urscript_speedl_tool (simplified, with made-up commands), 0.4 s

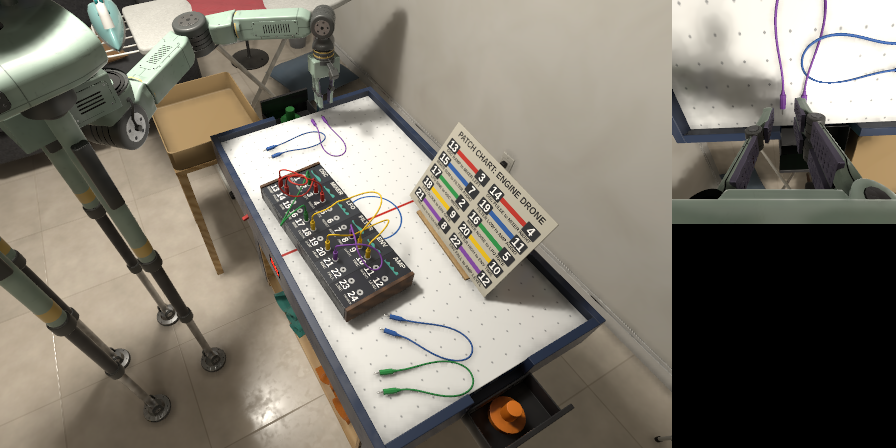R -33 805 1162, 0 100 0, -91 0 -42, 26. Base. Camera 1660, 0 78 63, 100 0 0

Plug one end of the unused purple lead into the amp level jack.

speedl(in_tool([-0.001, 0.000, 0.064, 0.00, 0.00, 0.00]), a=5)
rq_move(201)
set_base([0.000, 0.000, 0.000])
